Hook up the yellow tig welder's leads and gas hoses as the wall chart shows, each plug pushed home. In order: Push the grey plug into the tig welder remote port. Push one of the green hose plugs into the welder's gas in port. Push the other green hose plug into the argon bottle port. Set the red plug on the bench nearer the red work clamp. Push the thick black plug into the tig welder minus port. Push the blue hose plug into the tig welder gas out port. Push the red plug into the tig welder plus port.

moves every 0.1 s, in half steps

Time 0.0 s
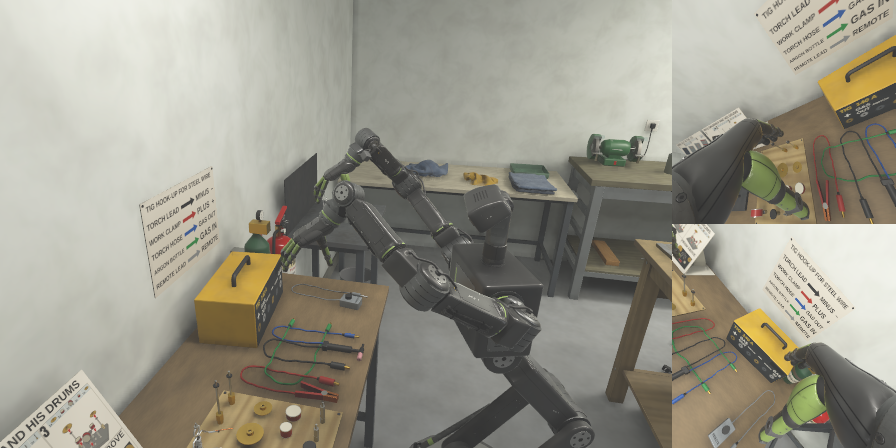C523 R500628610500600500400500492096t515488623i521606624m504606625r487607622l472604602e567628653 L481642522499600500600501508096t515512623i521394624m504394625r487393622l472396602e550632474

R504498498 L504498498
Rm500498500
Ri498500500m500481499r500489501l500498501
Ri496500500m500456485r500458494l502476507
Ri495500500m502445462r502437467l506446496
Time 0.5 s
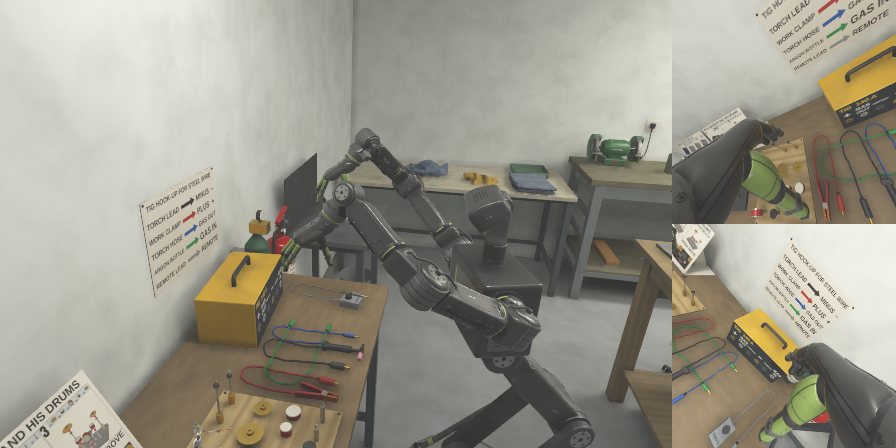C523 R500628610500600500400500492086t515488623i518605624m504573618r487577620l473589608e567628653 L481642522499600500600501508096t515512623i521394624m504394625r487393622l472396602e550632474

Rm502459456r503449447l507439468
Ri498500500m502482469r502476456l505461455
Rl501489465
Rm500499494r500500496l500501484
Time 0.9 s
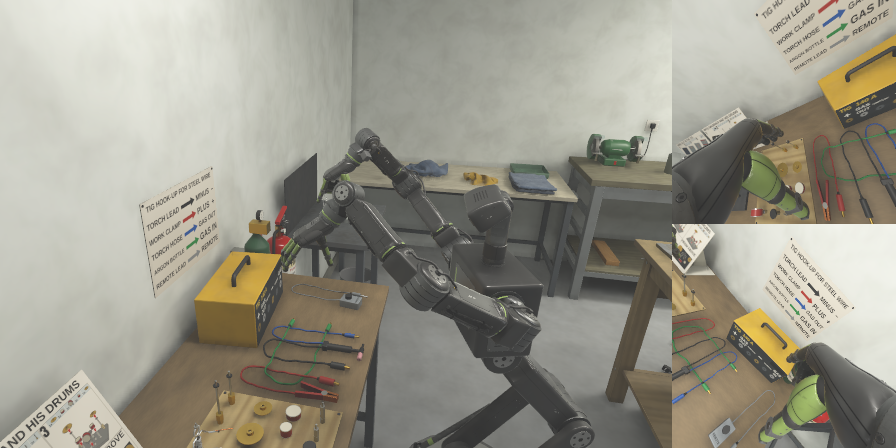C523 R500628610500600500400500492072t515488623i516605624m506544579r490539570l478538564e567628653 L481642522499600500600501508096t515512623i521394624m504394625r487393622l472396602e550632474

Rm500500495r500500498l500501494
Rr500501496l501500497 Lm500502500
Li498500500m500519499r500511501l500502501
Rr500500498 Li496500500m500544485r500542494l502524507
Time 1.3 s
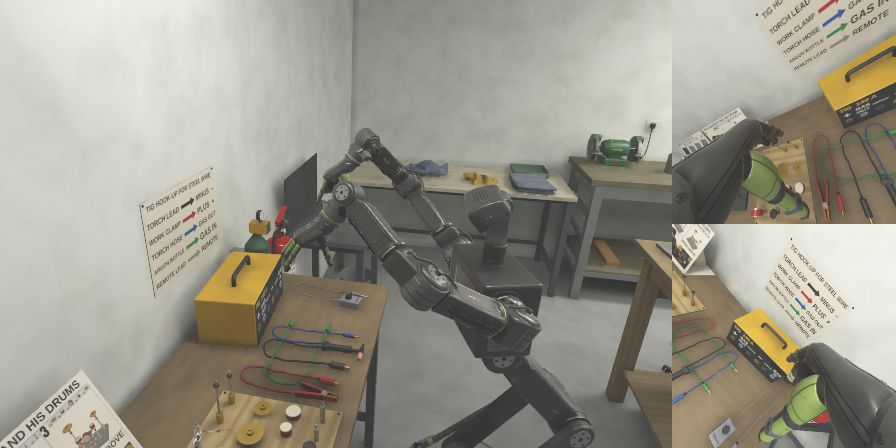C523 R500628610500600500400500492072t515488623i516605624m506544574r490540567l479539560e567628653 L481642522499600500600501508096t515512623i520394624m504406625r487400622l472398603e550632474

Rr500500499 Li495500500m502555462r502563467l506554496
Lm502541456r503551448l507561468
Li498500500m502518469l505539455
Ll501511465
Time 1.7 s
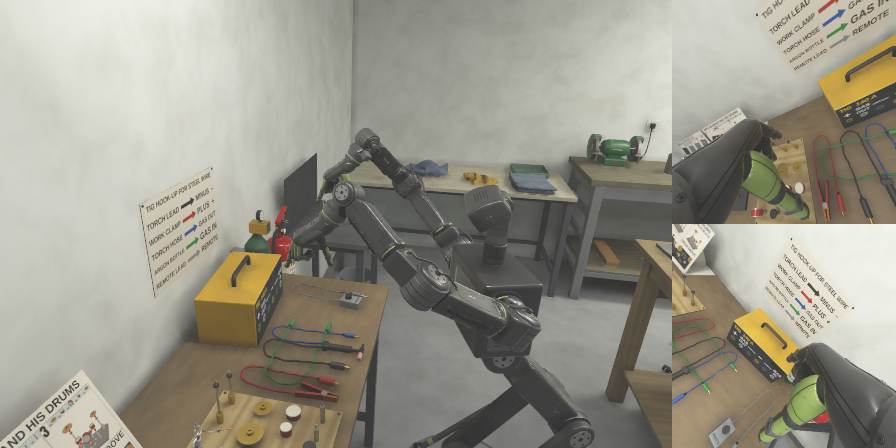C523 R500628610500600500400500492072t515488623i516605624m506544574r490540566l479539560e567628653 L481642522499600500600501508071t515512623i516396624m506456580r490460572l479462570e550632474

Lm500501494l500499484
Lm500500495r500500495l500499494
Ll501500497 B503497498
B510490491
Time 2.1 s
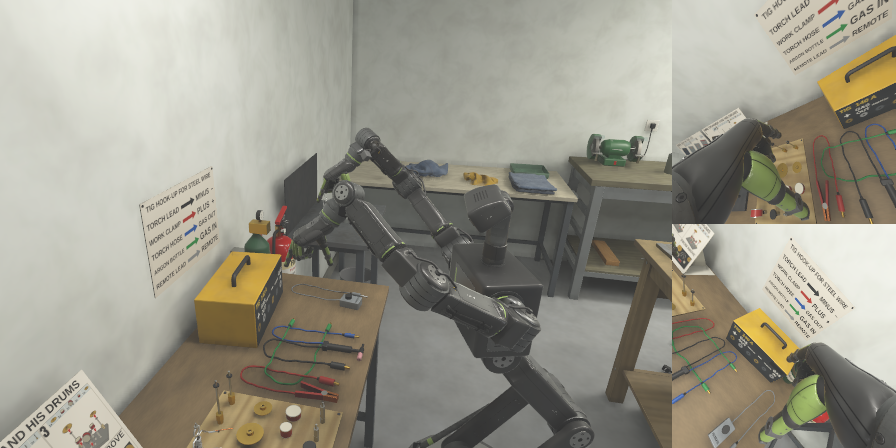C523 R500627611499600501400499492072t515488623i516605624m506544574r490540566l479539560e566628654 L481641523499600500600501508072t515512623i516395624m506456574r490460567l479461560e550632475

B520480483
R493502508 B530470475
B537462469
B541457466
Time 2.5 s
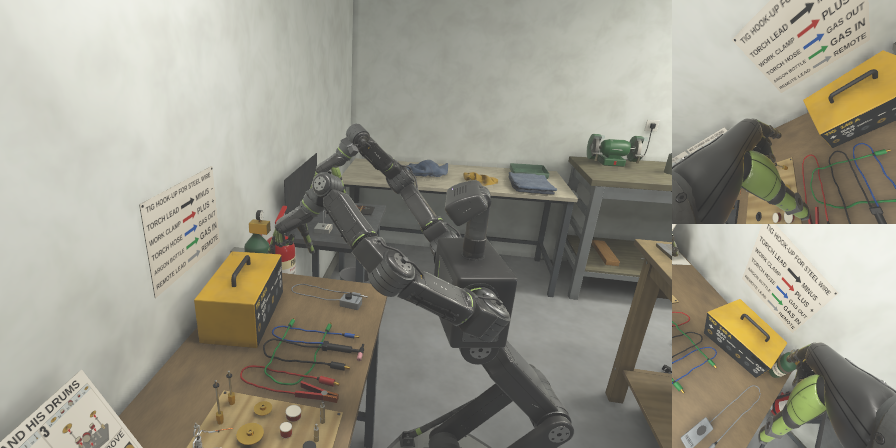C523 R491627633500600501400500500072t515488623i516605624m506544574r490540566l479539560e561628668 L464642547499600500600501500072t515512623i515395624m506456574r490460566l479461560e533633491

B543456464
B541458465
B537462468
B531468474
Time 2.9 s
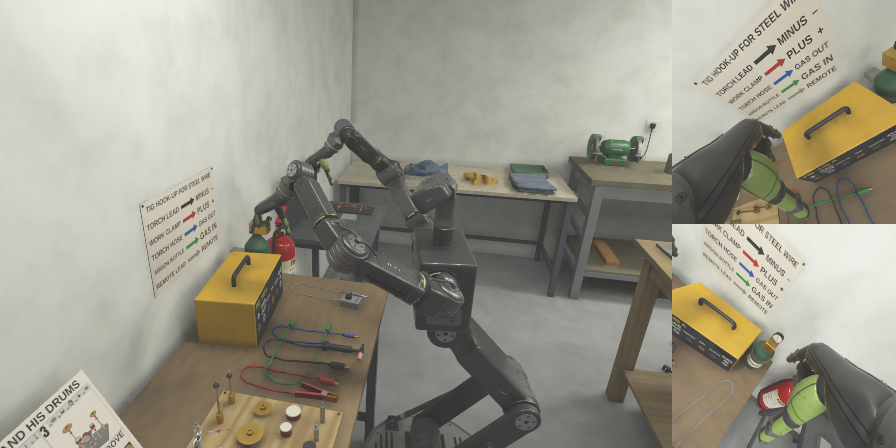C523 R481628663500600500401500510072t515488623i516605624m506544574r490540566l479539560e555628690 L447642580499600500599501490072t515512623i515395624m506456574r490460566l479461560e509632517

B523476481
B513487489
hold
hold
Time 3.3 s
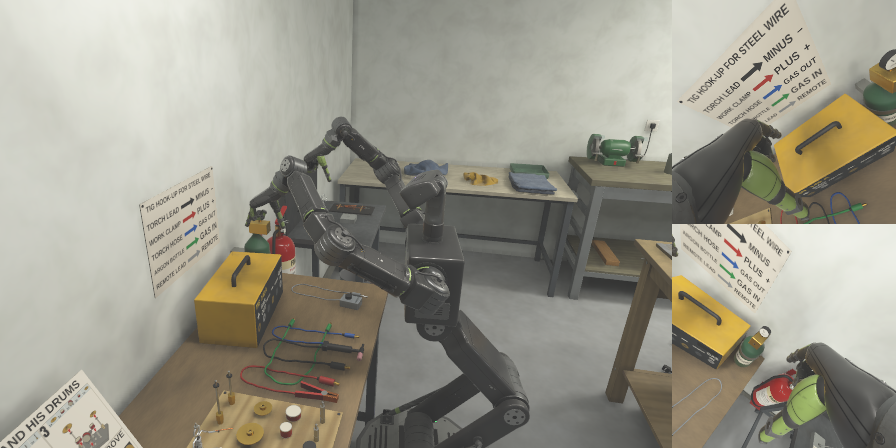C523 R480628671500600500401500513072t515488623i515605624m506544574r490540566l479539560e554627699 L443642589499600500599501487072t515512623i515395624m506456574r490460566l479461560e500632526

hold
hold
hold
hold
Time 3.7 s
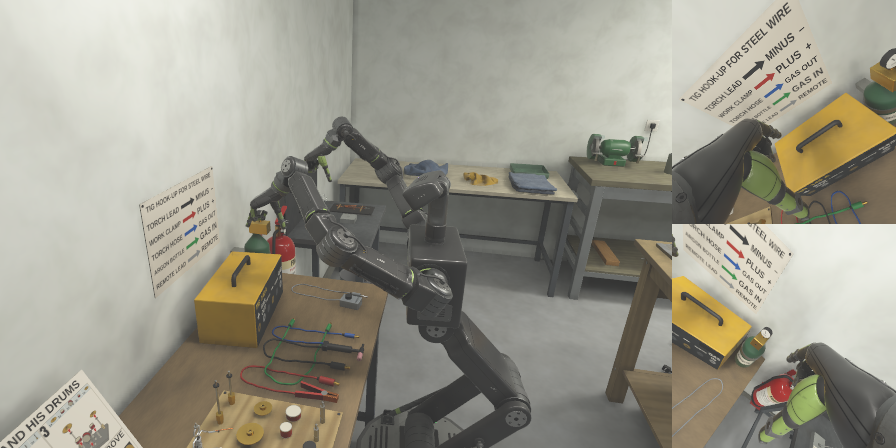C523 R480628671500600500401500513072t515488623i515605624m506544574r490540566l479539560e554628699 L443642588499600500599501487072t515512623i515395624m506456574r490460566l479461560e501632527

hold
hold
hold
hold
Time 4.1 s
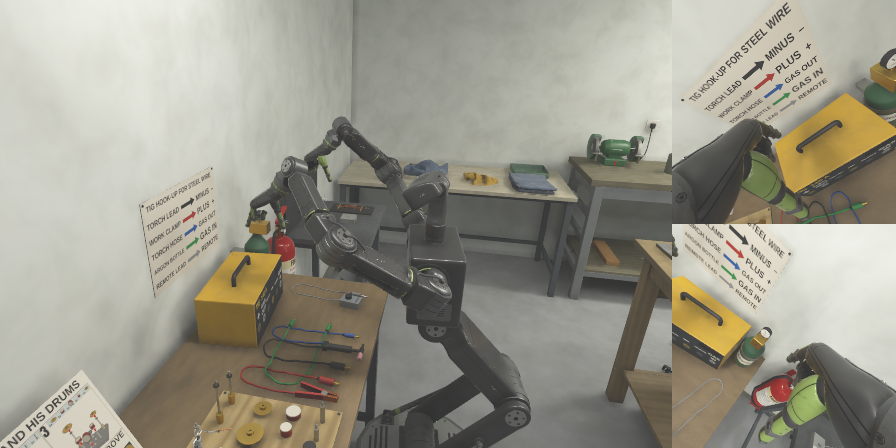C523 R480627671500600500401500513072t515488623i515605624m506544574r490540566l479539560e554628699 L443642588499600500599501487072t515512623i515395624m506456574r490460566l479461560e501632527

R505506497497514495500t500510501i500490501 Lt500490501i500510501
R506516495495530489500t500512501i500489501 Lt500488501i500511501
R511522490492544484500t500513501i500487500 Lt500487501i500513500
R513526487488554479500t500510497i499487490e494478479 Lt500490497i499513490
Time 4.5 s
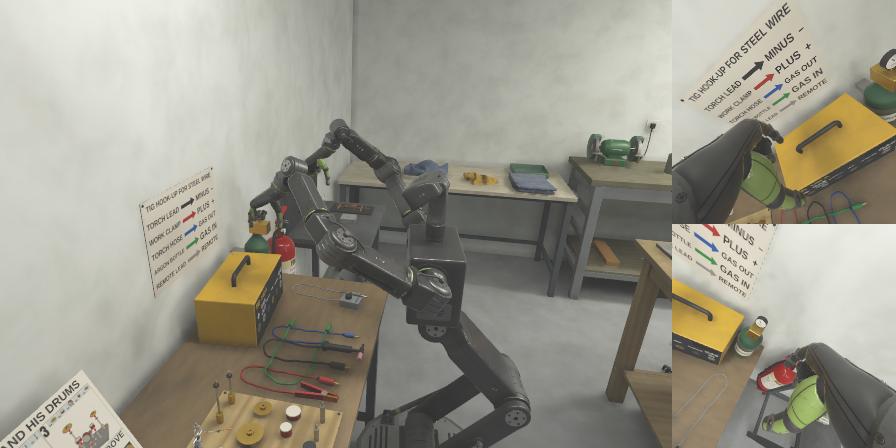C523 R482632670508599494407510536052t515501624i515591625m506544574r490540566l479539560e553627697 L443642588499600500599501487052t515499624i515409625m506456574r490460566l479461560e501632527

R515528486485562478500t500511490i500486484e501472475 Lt500489490i500514484
R519530488484564481500t501513483i501489484e506472477 L503498496t501487483i501511484
R520532490483564484500i502490491e505480484 Li502510491
R520532490481564485500t501511491i502489497e507482488 Lt501489491i502511497
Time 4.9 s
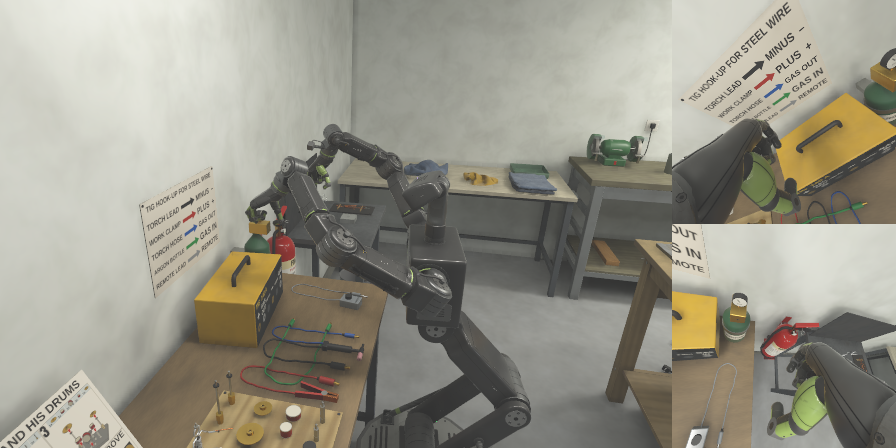C523 R485639667514596476436528572029t516515608i517575608m506544574r490540566l479539560e554621693 L443642588499600500599501487029t516485608i517425608m506456574r490460566l479461560e501633527

R520532490480564487500t501511497i501495500e508488494 Lt500489497i500505500
R522532489479566490500i500496500e508500503 Li500504500
R523534488479566495500t499502499i500496499m500500499r500501499l500500499e510508511 Lt500498499i501504499m500500499r500499499l500500499
R524534486480566496500t500498500i500498500m501500500r500501500e515510517 Lt500502500i500502500m501500500r500499500
